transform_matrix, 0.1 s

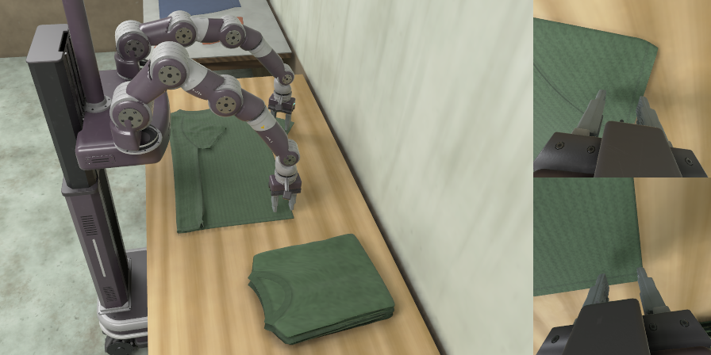R 483 -224 841, -1 0 -100, 100 0 -1, 45. L 577 230 837, -1 0 -100, 85 -53 0, 49. Base. Camera 168 -1293 1955, 17 73 -67, 98 -20 4
right matrix: -0.001 1.000 -0.007 0.483 1.000 0.001 0.002 -0.224 0.002 -0.007 -1.000 0.841; gripper: 0.045
left matrix: 0.533 0.846 -0.007 0.577 0.846 -0.533 -0.003 0.230 -0.007 -0.005 -1.000 0.837; gripper: 0.049
base: 0.000 0.000 0.000

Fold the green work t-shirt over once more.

right matrix: -0.001 1.000 -0.005 0.483 1.000 0.001 0.002 -0.225 0.002 -0.005 -1.000 0.827
left matrix: 0.533 0.846 -0.006 0.578 0.846 -0.533 -0.003 0.230 -0.006 -0.003 -1.000 0.823
